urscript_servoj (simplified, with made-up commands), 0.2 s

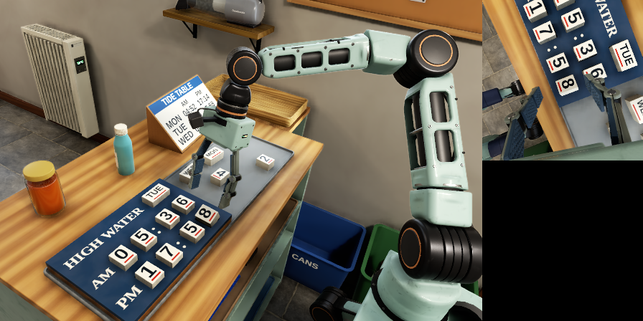R joints 55 44 89 103 -33 69 -48, 475 114 129, 1 28 -96, 100 -3 0, 80. Torso joints 122. Base. Camera 104 566 638, 45 -68 -58, -79 -60 9
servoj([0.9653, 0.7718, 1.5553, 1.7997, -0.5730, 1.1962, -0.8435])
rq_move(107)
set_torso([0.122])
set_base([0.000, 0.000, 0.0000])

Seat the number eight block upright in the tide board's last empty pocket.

servoj([0.8297, 0.7586, 1.4684, 1.7901, -0.6741, 1.2444, -0.8533])
rq_move(149)
set_base([0.000, 0.000, -0.0001])
